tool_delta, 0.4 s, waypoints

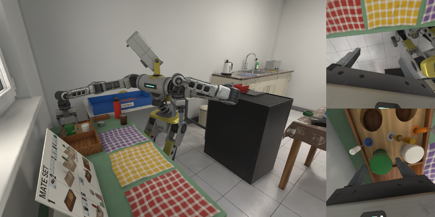R -638 480 962, 0 100 0, 85 0 53, 82. L 72 350 776, 0 100 -1, -21 1 98, 110. Base. Camera 592, 0 35 94, 100 1 0

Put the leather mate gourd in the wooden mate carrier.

R500500458 L500500458 B500500500
